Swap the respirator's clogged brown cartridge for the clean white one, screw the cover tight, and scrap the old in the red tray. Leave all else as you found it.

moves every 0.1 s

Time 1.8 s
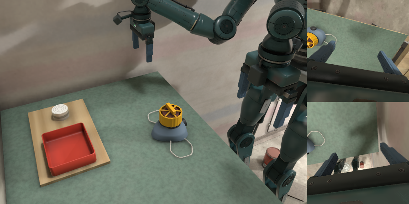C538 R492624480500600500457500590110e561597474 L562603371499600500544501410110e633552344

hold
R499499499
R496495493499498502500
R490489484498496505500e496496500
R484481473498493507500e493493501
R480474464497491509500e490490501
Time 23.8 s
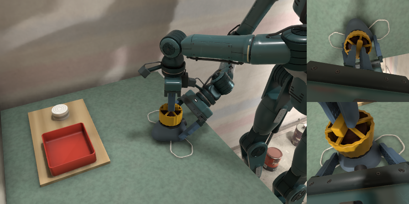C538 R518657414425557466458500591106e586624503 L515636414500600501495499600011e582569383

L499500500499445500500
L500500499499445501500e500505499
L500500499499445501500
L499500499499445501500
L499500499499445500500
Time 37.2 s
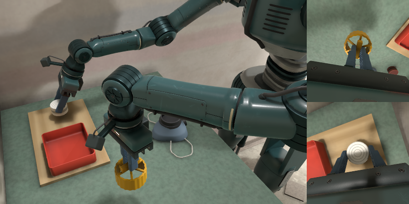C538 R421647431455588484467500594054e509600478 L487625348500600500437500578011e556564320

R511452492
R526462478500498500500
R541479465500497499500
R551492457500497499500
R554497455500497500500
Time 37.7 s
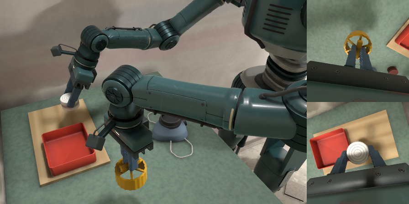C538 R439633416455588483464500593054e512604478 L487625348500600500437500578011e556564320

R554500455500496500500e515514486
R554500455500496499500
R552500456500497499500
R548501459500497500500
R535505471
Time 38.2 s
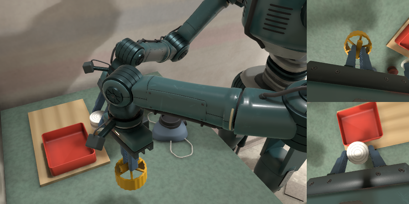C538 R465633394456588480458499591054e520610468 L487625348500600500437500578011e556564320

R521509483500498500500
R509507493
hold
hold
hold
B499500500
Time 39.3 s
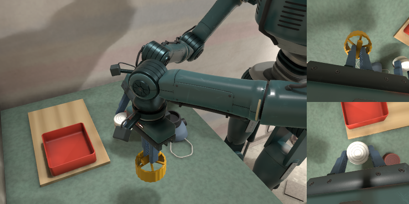C538 R483635398456588480457500590054e535612472 L501625355500600500437500578011e568564326

B439493500
B438493500
B441493500
B448494500
B458495500
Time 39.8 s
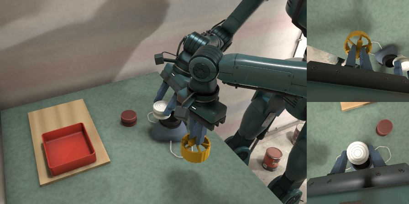C538 R511635411456587480457500590054e563612485 L529624369500600500437500578011e596564339

B471497500
B486499500
R498501499500500499500
hold
hold
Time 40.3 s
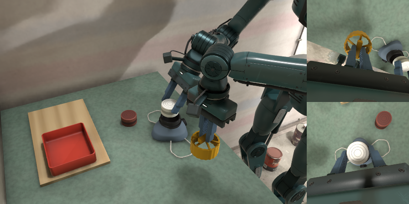C538 R515635413457588480457500590054e570612488 L534625370500600500437500578011e603564342

hold
hold
hold
R501507500493500497500
R502512501487500494500
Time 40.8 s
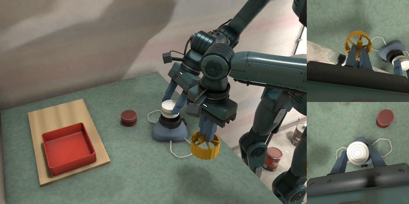C538 R516637413459588474457507590054e570612489 L534625370500600500437500578011e603564342

R501513502490500495500
R500510501496500498500
R499507502
R498503504
R499501503504500502500
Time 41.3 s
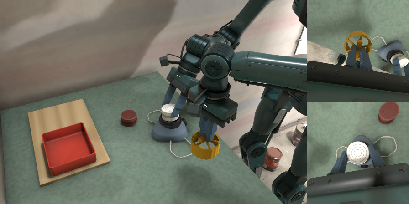C538 R516640414462587469458513590054e573615493 L534625371500600500437500578011e603564342

R501502500509500504500
R502504497509500505500
R501505497507500504500
R501506498
R501506499501500500500
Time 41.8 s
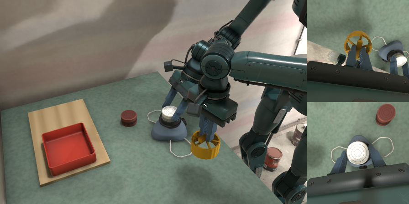C538 R516643414456588479457500590054e572614490 L534625371500600500437500578011e603564342

hold
hold
hold
R500501499500500500521
hold
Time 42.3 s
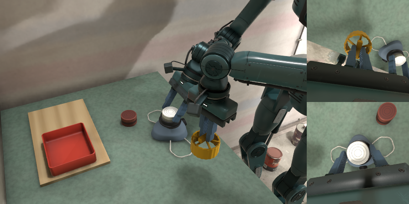C538 R516644413457588480457500590064e573614489 L534625371500600500437500578011e603564342

hold
hold
R500501501500500501535
R502506502497500507500
R505511504494500513500
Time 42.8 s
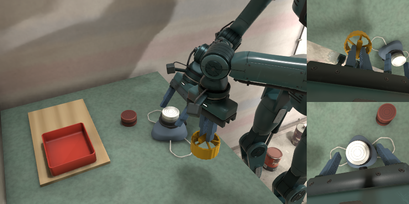C538 R517646414451584477457500590097e574616491 L534625370500600500437500578011e603564342

R507515505492500517500
R507515505491501519500
R508516504491501519500
R507515503492500518500 L499500502
R503514502495500512500 L495501512
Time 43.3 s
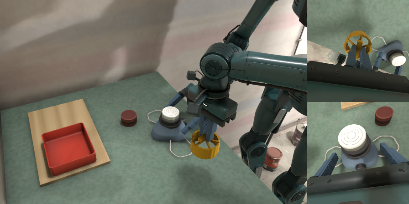C538 R520653416427560467458500591110e586625503 L534625371500600500437500578011e603564343

R499513500497500506500e505502505 L489501524
R495510498 L483502535500501500500
R494509498 L480503541
R496505498 L483503538500501500500
R498503499500500500460 L487502528
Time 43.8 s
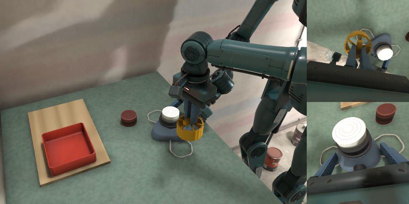C538 R518658415426557466459500591110e587625503 L526626389501600500438501578011e593565355

R500502500500500500460 L493500515
R500502501501500500460
R500502501501500500490
R500502501501500500490
R500501501500500500490
R500502501501500500490
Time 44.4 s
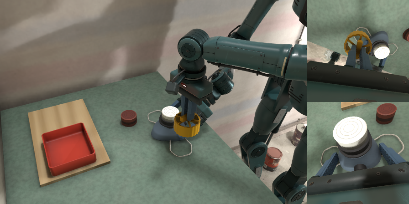C538 R519658415425557466458500591106e587625503 L524626392500600500438500578011e591565358

hold
hold
L495501512502500501500
R500502501 L489502525503500502500
L483503539505500502500
L480503544506500503500
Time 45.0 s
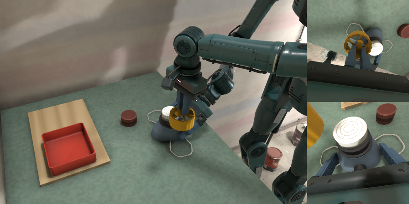C538 R518658415425557466458500591107e587625503 L521627401499600505438496578011e588566364

L483502539506500503500
L487502529505500503500
L493506515503500502500
L498510504502500501500
L500512499
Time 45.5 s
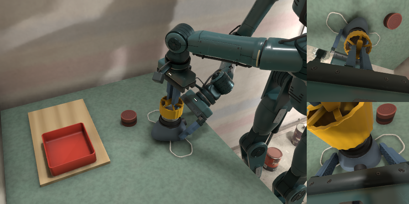C538 R518658415425557466458500591107e587625503 L515629414495599512438488578011e584569372

L500511499501500501500
L500510500
L500509500
L499506502
L498503505499500499500
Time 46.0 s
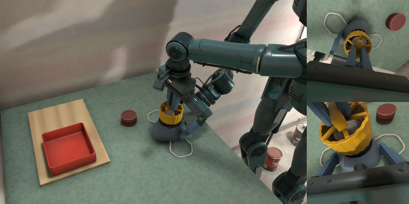C538 R518658415425557466458500591107e587625503 L515634414494599513438486578011e585571373

L498501505496500498500
L498501505493501496500
L498502504492501496500
L499503503493500497500
L500503502
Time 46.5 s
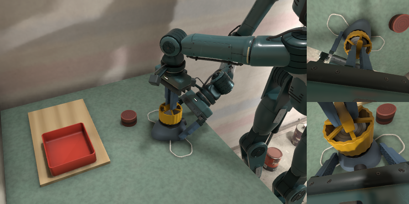C538 R518658415425557466458500591107e587625503 L515635415500600501438500579011e581570382

L500503501499502500500
L500502501500511500500
L500500501500523500500
L500500501500538500500
L500500501500550499500
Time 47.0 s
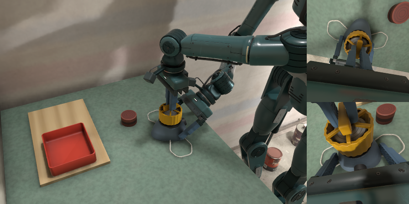C538 R518658415425557466459500591107e587625503 L515636415500600500465500594011e581570383

L500500501501556499500
L500500501501557499500
L500500502500557499500
L501500502500557499500
L501500502500558499500
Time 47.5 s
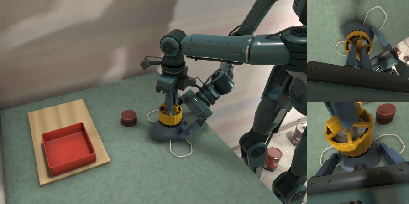C538 R518658415425557466459500591107e587625503 L515636415499600500561501579011e581569382

L501500501500557499500
L500500501500557498500
L500500501500557498500
L501500502500557499500
L501500502500557499500
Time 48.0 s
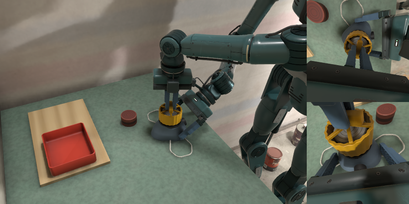C538 R518658415425557466458500591107e587625503 L514636415499600500599501490011e581568382

L501500501500553499500
L500501501500547499500
L500500501500537499500
L501500501500526499500
L501500501500514499500
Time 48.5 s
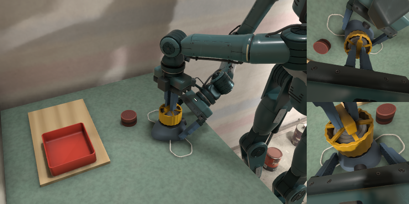C538 R518658415425557466458500591107e587625503 L514636415499600500565501424011e581568382

hold
L501500501500501499500
hold
L501500501500498499540
L501500501500489499540
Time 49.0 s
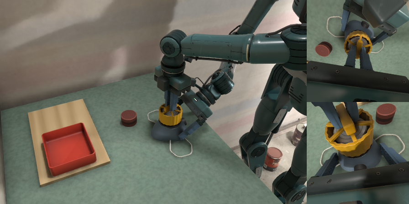C538 R518658415425557466458500591107e587625503 L515636415499600500562501422016e581568382

L500500499500478500540
L499500499500463500535
L499500499500451500500
L500501500500445500500
L500501500500444500500
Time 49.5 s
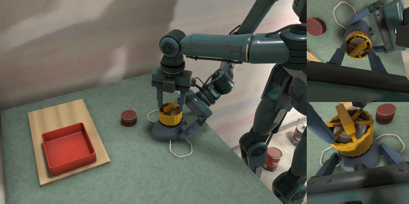C538 R518658415425557466458500591107e587625503 L514636415500600500598500480060e581568383

L500500500500444500500
L500500500499444500500
L500500500499443500500
L500500500500443501500
L499500500500444501500
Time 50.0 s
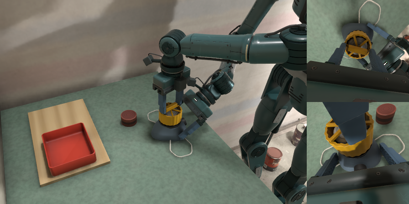C538 R518658415425557466458500591107e587625503 L515636415500600500568500573060e581569383

L499501499500443500500
L500500500500443500500
L500500500499444500460
L500500500499448500460
L500500500500453501460
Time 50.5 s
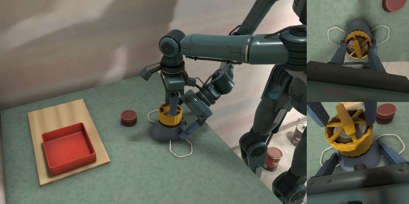C538 R518658415425557466458500591107e587625503 L514636415501600500475500597050e581569383

L500500500500463501460
L500500500500475500460
L499501500500497500500
L499501500500518500500
L500500500500537500500
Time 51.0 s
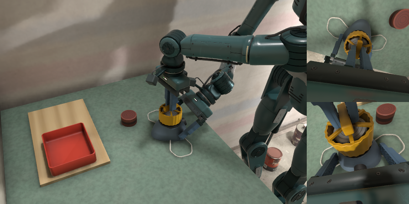C538 R518658415425557466458500591107e587625503 L514636415500600500451500587011e581569383

L500500500500550499500
L500500500500556499500
L500500500500556499500
L500500500500556499500
L500500500500557499500
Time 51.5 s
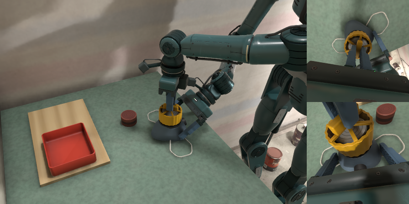C538 R518658415425557466458500591107e587625503 L514636415500600500534500594011e581569383

L500500500500557499500
L500500500500556499500
L500501500500556499500
L500501500500557499500
L500501500500557499500
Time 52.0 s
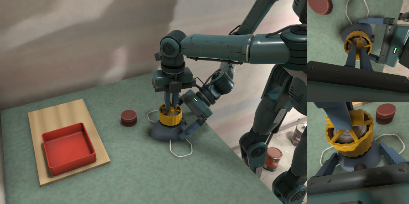C538 R518658415425557466458500591107e587625503 L514637415499600500600501510011e581568382

L500501500500556499500
L500500500500552499500
L500500500500547499500
L500500500500537499500
L500500500499524499540
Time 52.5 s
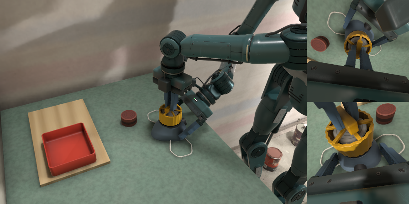C538 R518658415425557466458500591107e587625503 L514637415499600500575501434011e581568383

L500500500499504500540
L500500500500483500540
L500501500500464500540
L500501500500451500500
L500500500500445500500
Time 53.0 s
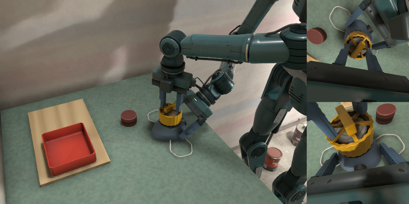C538 R518658415425557466458500591107e587625503 L514637415500600500587500451042e581568383

L500500499500443500500
L500500500500443500500
L500500500500443501500
L500500500500443501500
L500501500500443500500
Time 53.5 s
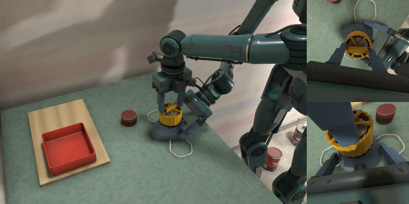C538 R518658415425557466458500591107e587625503 L515637415499600500581500558060e581568383

L500501500500443500500
L499500500500444500500
L499500500499444500500
L500500500499444500460
L500500500500447501460
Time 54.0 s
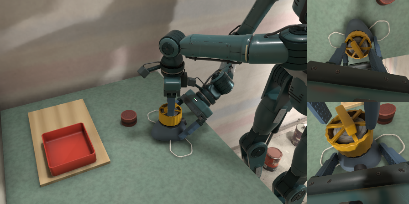C538 R518658415425557466458500591107e587625503 L514637415500600500493500600054e581569384

L500500500500453501460
L500500500500463500460e500505501
L500500500500474500464
L500501500500486500500
hold
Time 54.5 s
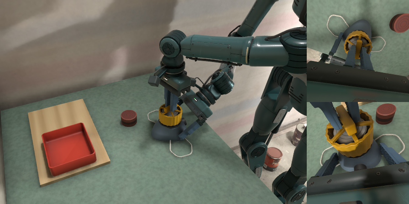C538 R518658415425557466458500591107e587625503 L514637415500600500439500579012e581570383

hold
hold
L500501500500511500500
L500501500500524500500
L500501500500539499500
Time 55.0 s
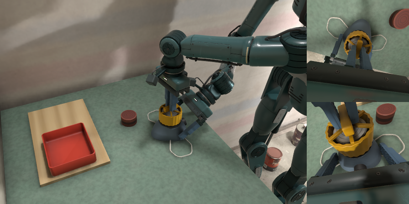C538 R518658415425557466458500591107e587625503 L514637415500600500447500585011e581570383

L500501500500549499500
L500501500500555499500
L500501500500556499500
L500501500500557499500
L500501500500557499500
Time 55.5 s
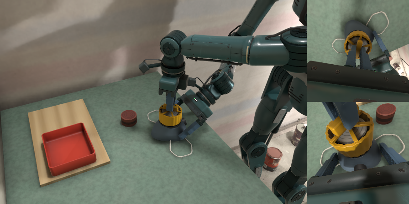C538 R518658415425557466458500591107e587625503 L514637415499600500544500590011e581569383

L500501500500557499500
L500501500500556499500
L500501500500556499500
L500501500500556499500
L500501500499556499500
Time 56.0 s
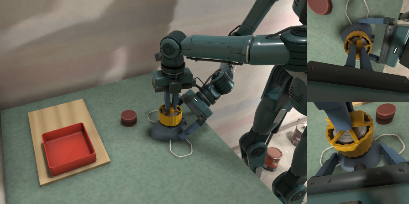C538 R518658415425557466458500591107e587625503 L514637415499600500600501510011e581569382

L500501500499556499500
L500501500500552499500
L500501500500547499500
L500501500500537499500
L500501500500525499540
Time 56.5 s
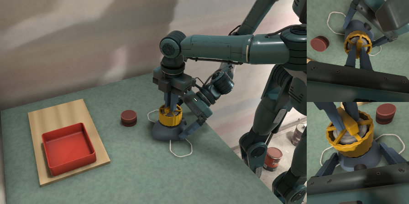C538 R518658415425557466458500591107e587625503 L514637415499600500575501434011e581569383

L500501500499504500540
L500500500499483500540
L500500500500463500536
L500500500500451500500
L500500500500445500500
